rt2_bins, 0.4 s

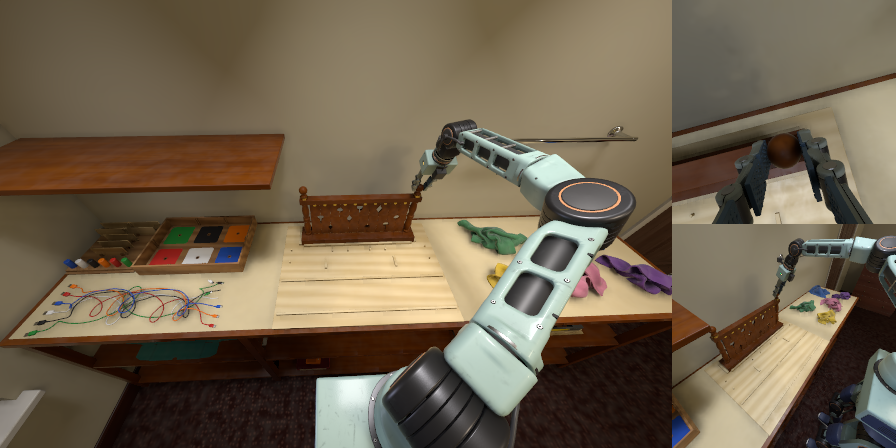R 712 -230 302, 42 0 -91, 0 -100 0, 32. Base. Camera 2 131 813, 71 -3 -71, -4 -100 0

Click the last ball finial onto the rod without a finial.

0 128 128 128 128 129 128 142 128 128 128
